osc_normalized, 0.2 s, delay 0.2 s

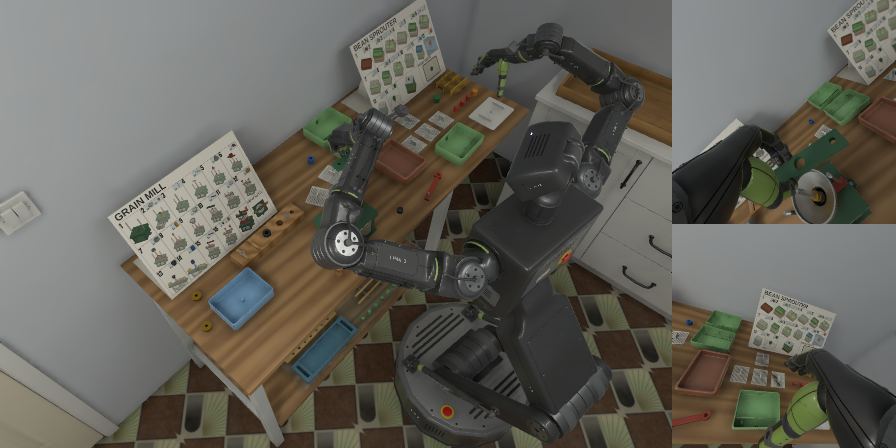R 434 -306 318, 4 24 -97, 98 -18 0, 96, tips 15 -12 123, 21 106 124, 4 106 125, -13 107 122, -28 104 102. L 471 193 309, 1 -1 -100, -100 0 -1, 23, tips 16 -28 124, 24 -66 125, 7 -66 125, -11 -43 56, -22 -42 51. Base. Camera -236 795 1287, 46 -36 -81, -63 -78 -1

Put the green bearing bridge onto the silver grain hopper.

[-0.004, 0.004, 0.002, 0.000, 0.000, 0.000, -1.00, 0.000, 0.000, 0.000, 0.000, 0.000, 0.000, 0.000, 0.000, 0.000, 0.000, 0.000, 0.000, 0.000, 0.000, 0.000, -0.004, 0.004, 0.001, 0.000, 0.000, 0.000, 0.84, 0.000, 0.000, 0.000, 0.000, 0.000, 0.000, 0.000, 0.000, 0.000, 0.000, 0.000, 0.000, 0.000, 0.000, 0.000, -0.053, 0.122, 0.096]
